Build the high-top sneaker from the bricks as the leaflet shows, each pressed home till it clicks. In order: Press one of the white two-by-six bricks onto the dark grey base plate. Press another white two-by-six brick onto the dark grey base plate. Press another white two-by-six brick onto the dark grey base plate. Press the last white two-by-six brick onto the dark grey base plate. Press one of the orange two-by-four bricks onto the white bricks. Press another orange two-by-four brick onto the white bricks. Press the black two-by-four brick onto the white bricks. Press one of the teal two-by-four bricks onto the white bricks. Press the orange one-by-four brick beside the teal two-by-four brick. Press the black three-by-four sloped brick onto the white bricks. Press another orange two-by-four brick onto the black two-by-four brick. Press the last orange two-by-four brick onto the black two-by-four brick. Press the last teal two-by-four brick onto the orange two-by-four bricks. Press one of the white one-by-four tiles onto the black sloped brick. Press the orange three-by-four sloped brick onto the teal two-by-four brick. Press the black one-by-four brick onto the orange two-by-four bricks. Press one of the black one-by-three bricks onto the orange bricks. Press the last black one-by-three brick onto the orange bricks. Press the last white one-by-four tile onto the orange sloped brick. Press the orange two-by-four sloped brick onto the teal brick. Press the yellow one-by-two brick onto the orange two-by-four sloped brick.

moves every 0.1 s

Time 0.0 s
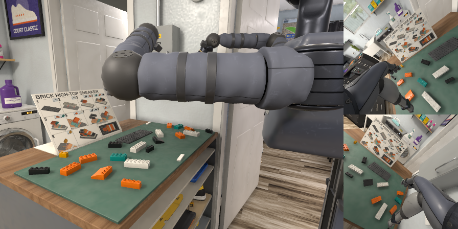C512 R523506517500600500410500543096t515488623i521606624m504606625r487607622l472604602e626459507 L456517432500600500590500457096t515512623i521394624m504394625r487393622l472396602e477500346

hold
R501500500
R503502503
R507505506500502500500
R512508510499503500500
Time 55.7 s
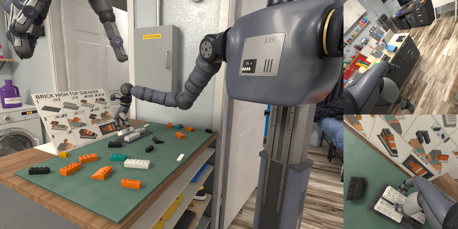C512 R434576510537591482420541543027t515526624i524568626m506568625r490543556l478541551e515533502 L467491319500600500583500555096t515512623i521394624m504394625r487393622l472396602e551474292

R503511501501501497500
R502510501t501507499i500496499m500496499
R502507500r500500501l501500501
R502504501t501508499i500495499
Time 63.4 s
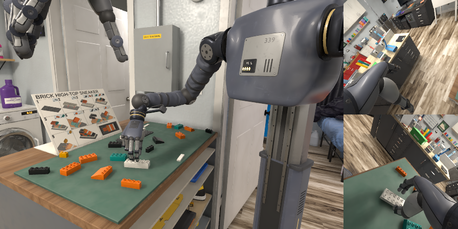C512 R465578428500600500488500401039t515520624i523574625m506574625r490540566l479539560e519528509 L467491319500600500583500555096t515512623i521394624m504394625r487393622l472396602e551474292

R499515500
R500512500t500505500i500496500m500496500
R500507500i500495500m500495500
R500503500t500505500m500495500
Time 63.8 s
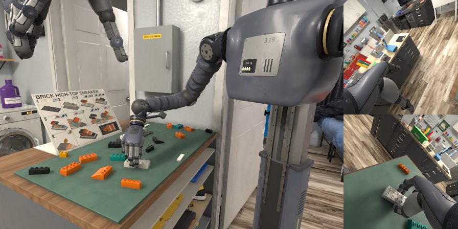C512 R465583428500600500488500401033t515523624i523571625m506571625r490540566l479539560e520529508 L467491319500600500583500555096t515512623i521394624m504394625r487393622l472396602e551474292

Rt500503500i500499500m500498500
Rt501514497i500494499m500494498r500500498l500501498
Rt502524492i499489497m500489496r500500497l501500497
Rt502525492i499488497m499488496
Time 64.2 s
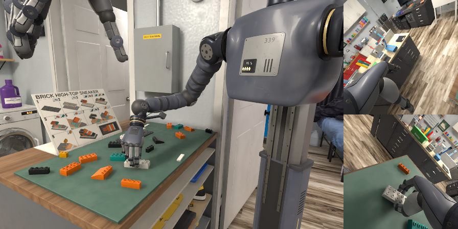C512 R465583428500600500488500401026t516528624i524569625m507569625r490540564l479539558e520529508 L467491319500600500583500555096t515512623i521394624m504394625r487393622l472396602e551474292

Rt502521493i498488497m499488496r500500497l501501497
R500499501500501500500t501519494m499489496r500500497l501500497
R500493504499503500500t501517495i499490498m500490497
R500485510498506500500t501515496i500491498m500492497r500500497l500500498
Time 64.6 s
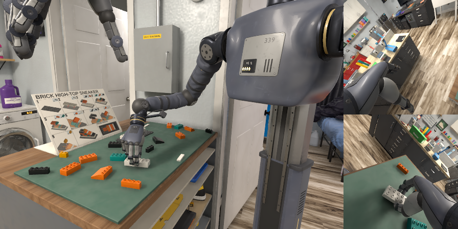C512 R465581429500600499485499401026t515527624i523569625m506569625r491540561l480539554e521529509 L467491318500600500583500555096t515512623i521394624m504394625r487393622l472396602e551474292

R499478524497513500500t501513497i500492498m500493498l500500498
R498476537496520501500t501512497i499493498m500494498r500500497e538490518
R497484548495527502500t501511497r500501498l500501498e556496512
R497494556494532503500t501510498i499495499
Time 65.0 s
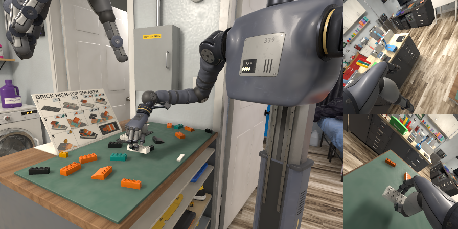C512 R464573446496600492454492412027t515526624i523568625m507569625r491540558l479540552e537525515 L467491319500600500583500555096t515512623i521394624m504394625r487393622l472396602e551474292

R497499561494533503500m500495499r499501499
R497500561494534504500r499501499l500501499
R497501560495535505500
R497501560496534506500r500501499l500501499
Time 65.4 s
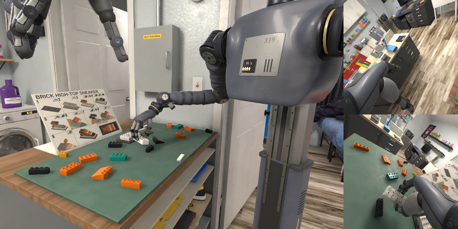C512 R462573472485598488418481447027t515526624i523569625m507569625r490541557l478541551e563526511 L467491319500600500583500555096t515512623i521394624m504394625r487393622l472396602e551474292

R497501560497534507500
R497501559498534507500t501509498i500496499m499496498r500502499e531519464
R497501558498535507500t501508498
R497501557499535507500
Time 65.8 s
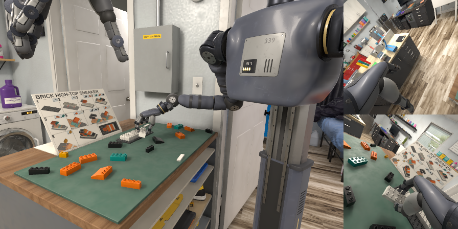C512 R461572498470595496405470494028t515526624i524569625m506569625r490543556l478542551e577532497 L467491319500600500583500555096t515512623i521394624m504394625r487393622l472396602e551474292

R496501555500533507500
R496502552501531507500t501511497i499494499m500495499
R497503544501527506500t501513497m500494499
R497504534501522504500t501514496i499493498m500494498
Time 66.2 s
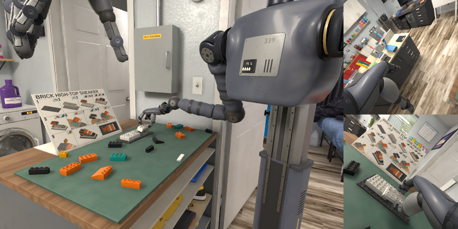C512 R460572520463592512414461533027t516526624i524569625m506569625r490543556l478542551e574544480 L467491319500600500583500555096t515512623i521394624m504394625r487393622l472396602e551474292

R498506523502515503500m500493498
R498507514502510502500t500512497m500494498
R499507507
R499506502500502500500t501514497
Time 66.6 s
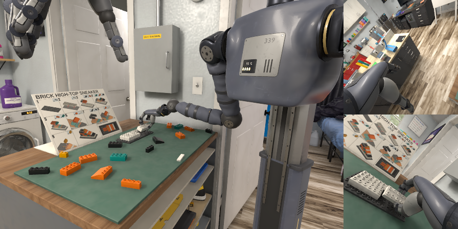C512 R459575526462591518420458543027t515526624i523568625m506568625r490543556l478542551e568549472 L467491319500600500583500555096t515512623i521394624m504394625r487393622l472396602e551474292

hold
R500501499
hold
Rt501513497i499494499
R500501500t501512497
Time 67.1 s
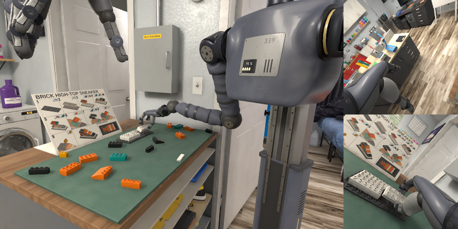C512 R459575526462591518420458543027t515526624i523568625m506568625r490543556l478542551e568549471 L467491319500600500583500555096t515512623i521394624m504394625r487393622l472396602e551474292

R499507500500500498500t501511497i500495499m500495498
R499512499501500497500
R499511499t501510498
R499507499i499495499
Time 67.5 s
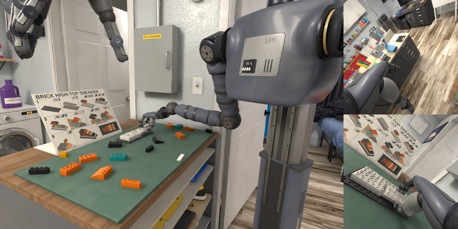C512 R459579526465592519419460543027t515526624i524568625m507569625r490543556l478542551e567550471 L467491319500600500583500555096t515512623i521394624m504394625r487393622l472396602e551474292

R498503499t501512498i499494499
R498501498t501509498i499496499m500496499
R498500499t500503500i500499500m500499500
Rt500499500i500501500m500501500
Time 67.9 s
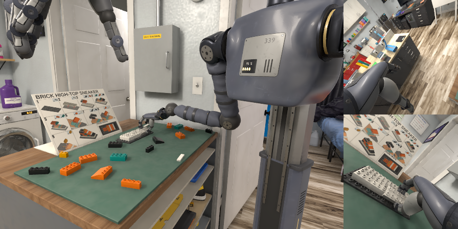C512 R458580525465592519419460543028t515526625i524569625m507569625r490543556l478542551e566550470 L467491319500600500583500555096t515512623i521394624m504394625r487393622l472396602e551474292

Rt500498500i500502500m500502500
Rt500497500i500502500m500502500
hold
R500500500
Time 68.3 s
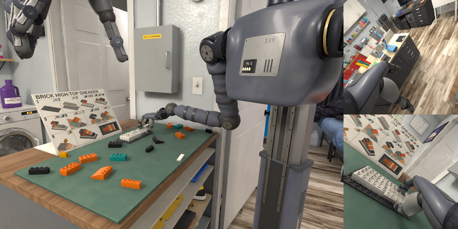C512 R458580525465592519419460543031t515525624i524571625m507571625r490543556l478542551e566550470 L467491319500600500583500555096t515512623i521394624m504394625r487393622l472396602e551474292

hold
Rt501498500
R500499500t501498500
Rt501498500
R500495500
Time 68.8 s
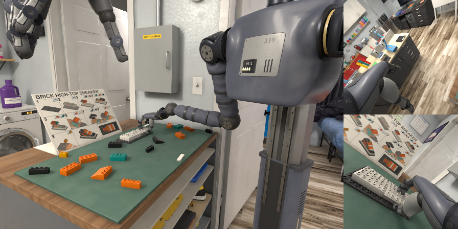C512 R458580525465592519419460543034t516522624i524571625m507571625r490543556l478542551e566550470 L467491319500600500583500555096t515512623i521394624m504394625r487393622l472396602e551474292

R500492500499500499500t500499500r500499502l500499501
R499491501497500494500r500498506l500498505
R497491502494500488500t499500500r500498504l500498504e483500516
R495493502493500485500r500497504l501499506
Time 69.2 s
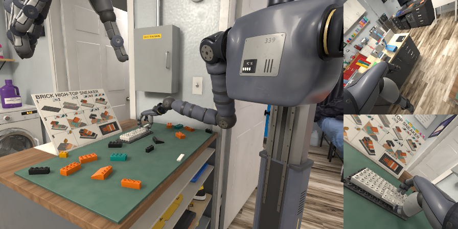C512 R458576526476596513415473545034t515522624i524571625m507571625r490541560l478540555e562550474 L467491318500600500583500555096t515512623i521394624m504394625r487393622l472396602e551474292

R494495502493500485500t499505500i500496500m500496500r500499506l501499505
R495497502493500487500i500495500m500495500
R497498502494499490500t500505500i500495500m500495500
R498500501496499491500t500505500i500495500m500495500
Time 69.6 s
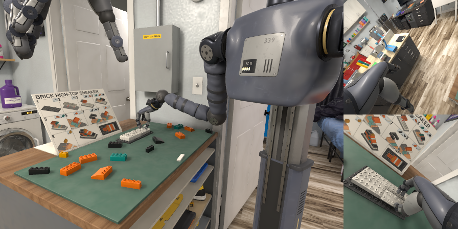C512 R457575526494600503412493546024t515527624i524566625m507566625r490540566l479539559e554548484 L467491319500600500583500555096t515512623i521394624m504394625r487393622l472396602e551474292

R498500501496500491500t500505500i500495500m500495500
R498500501t500505500i500495500m500495500
R498500501t500504500i500495500m500495500
R499500500t500505500i500495500m500495500
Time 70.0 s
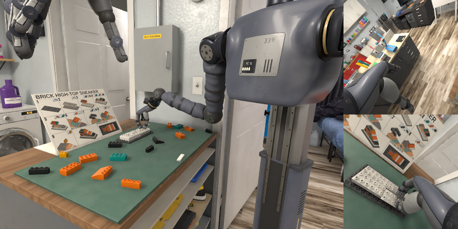C512 R456575526500600500411500547013t515532624i524560626m507560625r490540566l479539559e550547487 L467491319500600500583500555096t515512623i521394624m504394625r487393622l472396602e551474292

R500500500500500500500t500505500i500494500m500495500
Rt500505500i500494500m500495500
Rt500505500i500494500m500495500
R500502500t500505500i500495500m500494500
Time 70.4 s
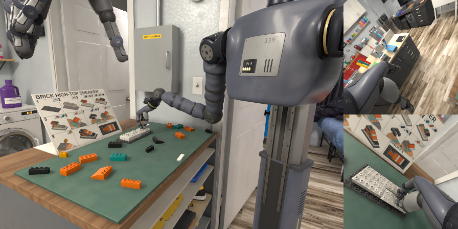C512 R456576526500600500412500547000t515538625i524553626m507554626r490540566l479539559e549547487 L467491319500600500583500555096t515512623i521394624m504394625r487393622l472396602e551474292

R500505500t500505500
R501512499t500505499i499496499m499497499
R501519499t502519492i497490496m499491495r500500498l500501499
R503523498t502521491i497488495m499490495r500500497l500500498
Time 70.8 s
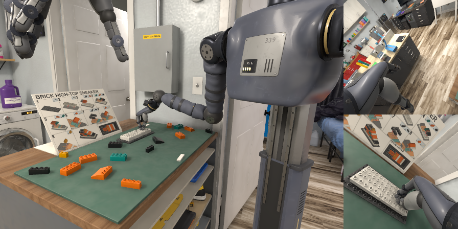C512 R455578527498600501411498546000t515543624i523551626m507552625r490540565l479539559e549548486 L468491318500600500583500555096t515512623i521394624m504394625r487393622l472396602e551474292

R505523498t502514495i498491497m499493497l501500497
R507523497t501507498i499494498m499495499r500500497l500500498
R508523497t501505498i498496498m499496499r500501498l500501499
Rr500501499
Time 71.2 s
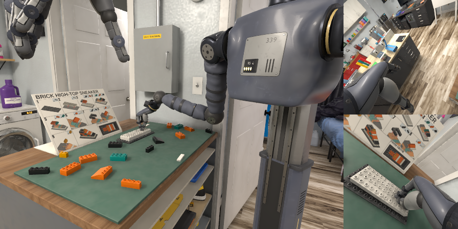C512 R455578526497600502411496546000t514543624i524549625m506552624r490540562l479540556e550548486 L468491318500600500583500555096t515512623i521394624m504394625r487393622l472396602e551474292

R507519498r500501500
R506509498t502502499i500501500m500498500r500500501l501500501
R504499499t501498500i500504500m500501500r500500502l500500502
R502492500t501487501i501514501m500512501
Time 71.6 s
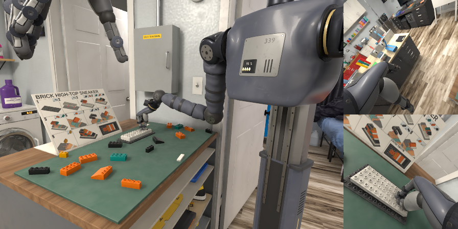C512 R456578526500600500411500547000t514541624i523549625m506552625r490541563l479540558e550548486 L467491319500600500583500555096t515512623i521394624m504394625r487393622l472396602e551474292

R500487501t501479501i501522501m500516500r500500502l500500502
R500485500t501480500i501521500m500520500r500500502
R500486499i500514499m500513500
R500492500t500495500l500499501
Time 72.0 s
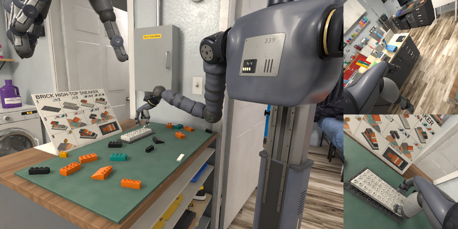C512 R456572526500600500411500547037t515521624i524572626m506573625r490541566l479540559e549547488 L467491318500600500583500555096t515512623i521394624m504394625r487393622l472396602e551474292

hold
hold
hold
R509498499500496500500
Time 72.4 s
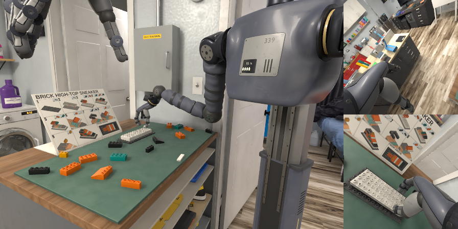C512 R456572526500600500411500546039t515520625i524573626m506574625r490541566l478539560e549547489 L467491319500600500583500555096t515512623i521394624m504394625r487393622l472396602e551474292

R521498497500490500500
R537498495500482500500
R550497494500476500500
R559498494500472500500e558477503
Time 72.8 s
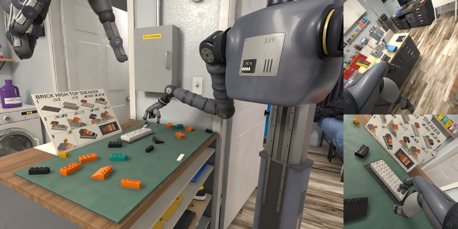C512 R474571524500600501402500518039t515520625i524573626m506574625r490541566l478539560e565542490 L467491319500600500583500555096t515512623i521394624m504394625r487393622l472396602e551474292

R562501493499469500500e556474499
R562505493499469500500
R559508493500471500500
R550510494499475500500
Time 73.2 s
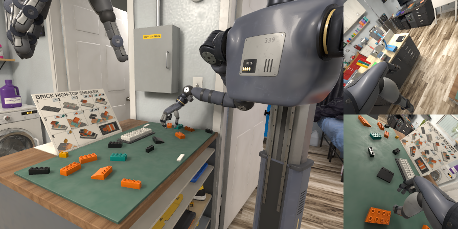C512 R499573520500600501403500475039t515520625i524573626m506574625r490541566l478539560e587530489 L467491319500600500583500555096t515512623i521394624m504394625r487393622l472396602e551474292

R540509495499480500500e524480498
R529507497499486500500e519478504
R519505498500491499500e514479508
R509505499e508485508
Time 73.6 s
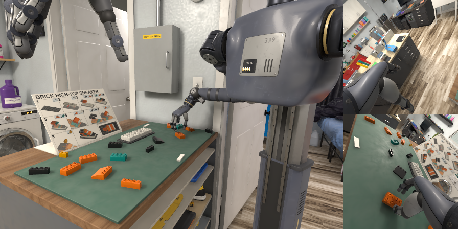C512 R511576519500600501410500457039t515520625i524573626m506574625r490541566l478539560e596521489 L467491319500600500583500555096t515512623i521394624m504394625r487393622l472396602e551474292

R502506500499499500500e503492506
R500504500
R500501500500500500500
hold
hold
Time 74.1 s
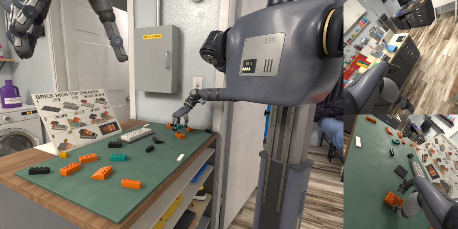C512 R511577519500600500410500457039t515520625i524573626m506574625r490541566l478539560e597519491 L467491319500600500583500555096t515512623i521394624m504394625r487393622l472396602e551474292

R501507500
R501514500
R501515500
R500512500t500505500i500495500m500496500
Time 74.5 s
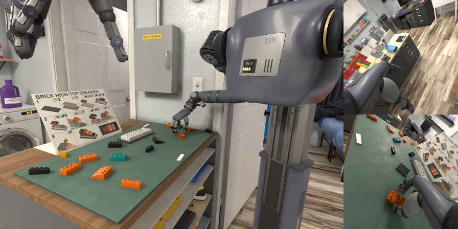C512 R511581519500600500410500457039t515520625i524573626m506574625r490541566l478539560e596521490 L467491319500600500583500555096t515512623i521394624m504394625r487393622l472396602e551474292

R500507499t500506500
R500503500t500506500i500495500m500495500
Rt500502500i500499500m501500500
R499499500t501510498i499494499m500496499r500500499l501500498
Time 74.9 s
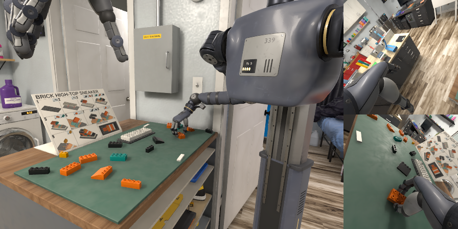C512 R511583519500600500410500457030t515525625i524569626m506570625r490541566l478539560e596522489 L467491319500600500583500555096t515512623i521394624m504394625r487393622l472396602e551474292

R496493499500502500500t502519494i499490497m500492497r500500497
R490486498499505500500t502521494i498489497m499491497l501501497
R477479496499511500500t501518495i499489497m500491497r500500497
R463476493499517501500t501516496m500492498r500500497l501500497
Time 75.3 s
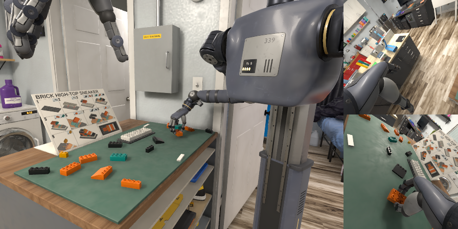C512 R506578518500600499406500465026t515527624i524568625m506569625r490541563l479540557e595522491 L467491319500600500583500555096t515512623i521394624m504394625r487393622l472396602e551474292

R451481491499522502500t501515496i499490498m500493498l500500498
R443490489498526502500t501514496i499491498r500500497l500500498e470528499
R440494488498528503500t501512497i499493498m499495498l500500498e460537493
R440495488499529503500t501510498i499494499m500496499r499500497l500501498e453540488
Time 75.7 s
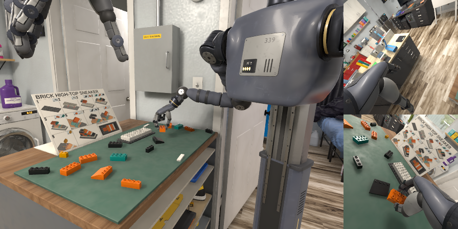C512 R482572514496600497400496501027t515526624i524568625m506569625r491541560l479540554e582533491 L467491319500600500583500555096t515512623i521394624m504394625r487393622l472396602e551474292

R442496489499528503500t501509498l500501498e447539483
R445495489499526503500r500501498l500501498e444535479
R454496491500522502500t501508498m500497499
R463496493500518502500i499495498l500501499
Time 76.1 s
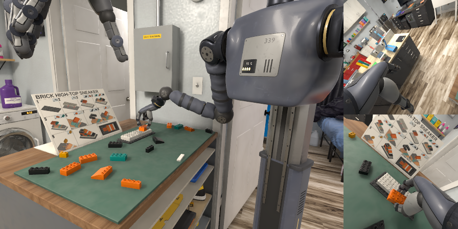C512 R458570510491600498408493538027t515526624i524568626m507569625r490541557l478541552e559547484 L467491318500600500583500555096t515512623i521394624m504394625r487393622l472396602e551474292

R474498495500513501500t501507499i499496499r499502499
R484499496500508501500r499501500
R493502498501504501500t502510498i499494499m499496499
R498504499t502511498
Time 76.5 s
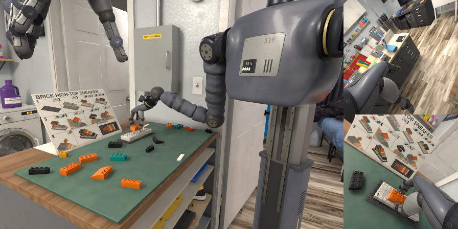C512 R450570508490599500414491551028t515526624i523568626m507569625r490542557l478541551e550551479 L467491319500600500583500555096t515512623i521394624m504394625r487393622l472396602e551474292

R500503500500500500500t501510498r500501499
Rt501509498m500497499
Rt501508498i500495499
Rt500507498i500496499m500498499
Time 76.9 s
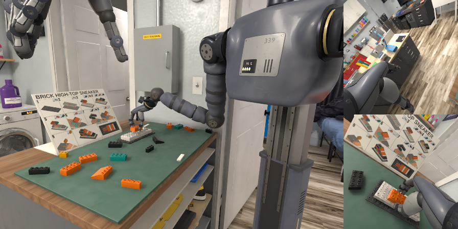C512 R450571508490599500414491551028t515526624i523568626m506568625r490543556l478542551e550551479 L467491319500600500583500555096t515512623i521394624m504394625r487393622l472396602e551474292

R500501500t500506499r500499501
R500507500l501500501
R499512500499501501500t501510498i499494499m500496499
R499512500r500501500
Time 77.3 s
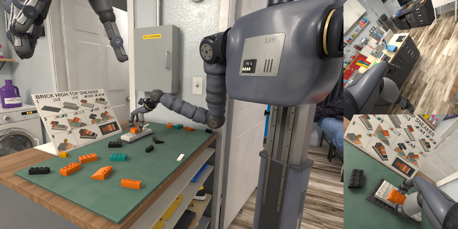C512 R450574508489599500415491551028t515525624i524568626m506569625r490542557l479541552e550551478 L467491319500600500583500555096t515512623i521394624m504394625r487393622l472396602e551474292

R500509499r500501499l500500499
R499505499
R498501499t501509498m500497499
R497501499t501508499i500495499
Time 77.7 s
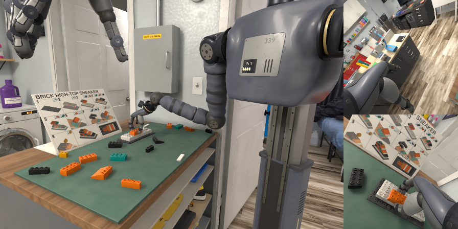C512 R449576508489599499415491552027t515526624i523568626m506569625r490543557l478541551e550552477 L467491319500600500583500555096t515512623i521394624m504394625r487393622l472396602e551474292

R497501499t501507499m500498500l500500501
R497501500500499497500r500500501e495497508
R497502500500499493500t501506499i499496499r500499501e491495514
R498502500501500493500t501505499i499497499m500499500r500499502l501499502
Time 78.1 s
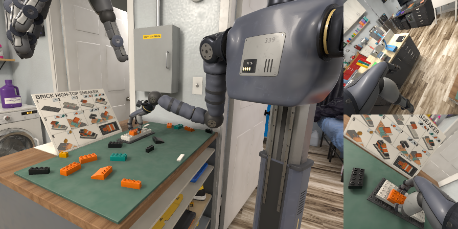C512 R448576508494600499414495551028t515525625i524568626m506569625r490543557l478542552e548551480 L467491318500600500583500555096t515512623i521394624m504394625r487393622l472396602e551474292

R499502500500500494500t500503499i500498499
Rt500501500i500499500r500501500l501500500
R500500500500500499500t500499500i500501500m500501500r500501499l500501499
Rt500498500i500502500m500502500
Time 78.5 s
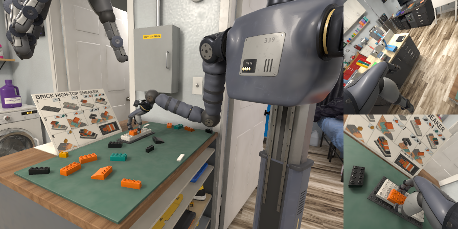C512 R448576508499600499414499551030t515524625i524569626m506569625r490543558l478541552e546550481 L467491319500600500583500555096t515512623i521394624m504394625r487393622l472396602e551474292

R500499500t500497500i500503500m500504500r500500499l499500499
R500494500t500497500i500503500
R500489500t500498500i500503500m500501500r500499501l500499501
R500488500500500499500i500501500l501499504
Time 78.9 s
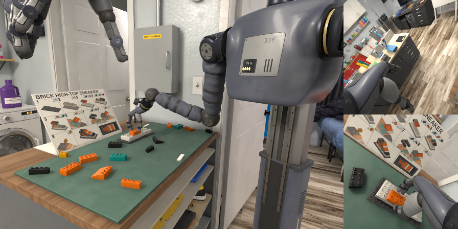C512 R448573508499600500414499551036t515521625i524572626m506572625r490542558l478541552e545550482 L467491319500600500583500555096t515512623i521394624m504394625r487393622l472396602e551474292

R500489500t500501500r500497504l501499503
R500494500r500499506
R500498500r500499505l501498503
Rr500500504
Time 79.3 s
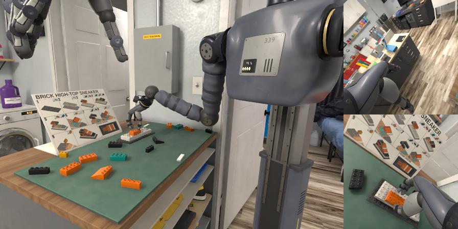C512 R448571508500600499414500551035t515522625i524572626m506572625r490540564l479539556e544550483 L467491319500600500583500555096t515512623i521394624m504394625r487393622l472396602e551474292

Rt500506500i500494500m500495500r500500503l500499504
R500499500
Rt500506500i500494500m500495500l500501502
Rt500505500i500494500m500495500
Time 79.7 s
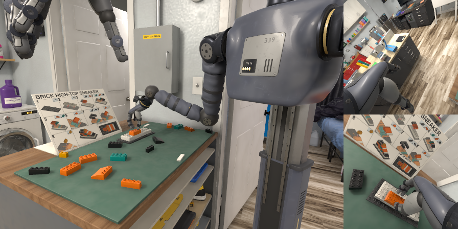C512 R448571508500600499414500551023t515528625i524566626m506567625r490540566l478539560e544549483 L467491319500600500583500555096t515512623i521394624m504394625r487393622l472396602e551474292

Rt500505500i500494500m500495500
Rt500505500i500494500m500495500
Rt500505500i500494500m500495500
Rt500505500i500494500m500495500
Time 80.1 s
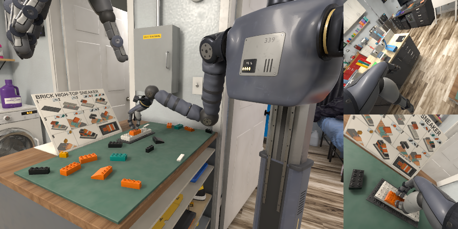C512 R448571508500600499414500551011t515534625i524559626m506560625r490540566l479539560e544549483 L467491319500600500583500555096t515512623i521394624m504394625r487393622l472396602e551474292

Rt500505500i500493500m500495500
Rt500505500i500493500m500495500
Rt500505500m500495500
Rt500506500m500495500
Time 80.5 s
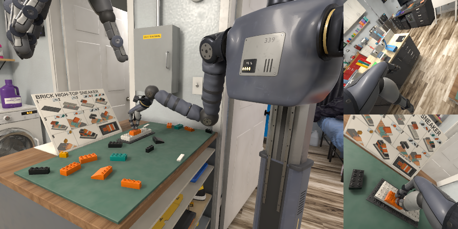C512 R448571508500600499414500551000t515540625i524552626m506554626r490540566l479539560e544549483 L467491319500600500583500555096t515512623i521394624m504394625r487393622l472396602e551474292

Rt500506498i499496498m500497499
Rt502519492i497490495m499492495r500500498l500500498
Rt504530485i496485493m499487492r500500497l501500497
Rt504526487i496487494m499489493
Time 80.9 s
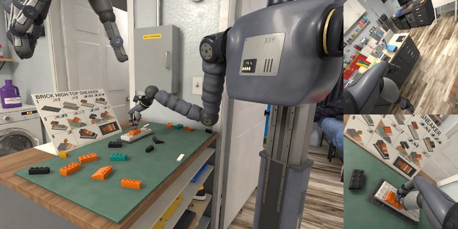C512 R448571508500600499414500551000t515547623i526548624m507551624r490540564l479539558e544549483 L467491319500600500583500555096t515512623i521394624m504394625r487393622l472396602e551474292

R501499500t502516494i497492497m499493497r500500497l501501497
Rt501504498i497499499m499498499r500500497
Rt501498500i501500500m500501501l500500498
Rr500500497l500500498
